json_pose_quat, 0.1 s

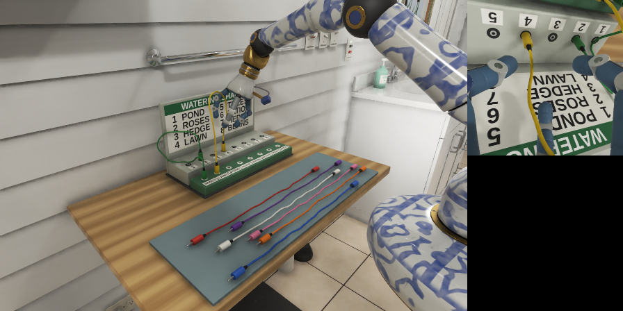R 693 159 163, 20 38 -90, 8 91 41, 64, tips 0 -40 147, 35 20 147, -34 20 146. Base. Camera -53 631 446, 76 -50 -42, -56 -83 -1
{"arm": {"position": [0.693, 0.159, 0.163], "rotation": [0.091, 0.062, 0.973, 0.203], "gripper": 0.064, "thumb": [0.000, -0.040, 0.147], "index": [0.035, 0.020, 0.147], "middle": [-0.034, 0.020, 0.146]}, "base": [0.000, 0.000, 0.000]}

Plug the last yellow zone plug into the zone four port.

{"arm": {"position": [0.681, 0.156, 0.201], "rotation": [0.162, 0.025, 0.963, 0.215]}}
